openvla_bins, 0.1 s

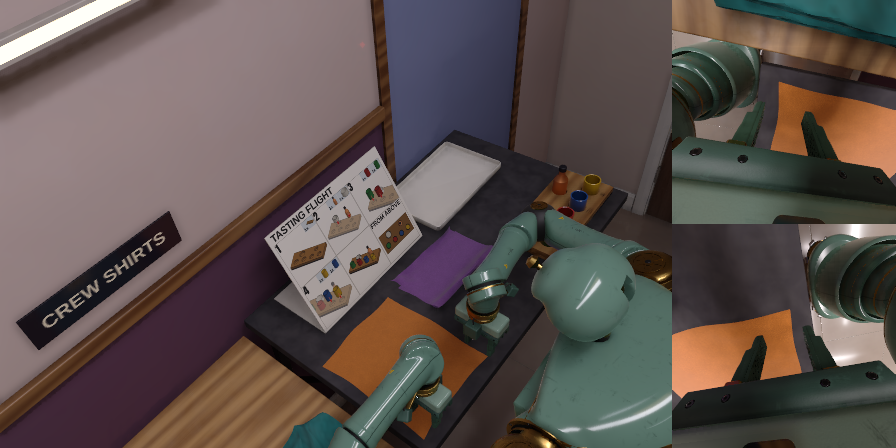R 331 277 1405, 12 71 70, 73 41 -54, 49. L 190 405 1301, 13 71 69, -72 -41 56, 49. Base. Camera 1276, -12 -71 -69

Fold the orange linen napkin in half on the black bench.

128 132 131 128 128 128 113 129 131 131 128 127 127 113 128 128 128
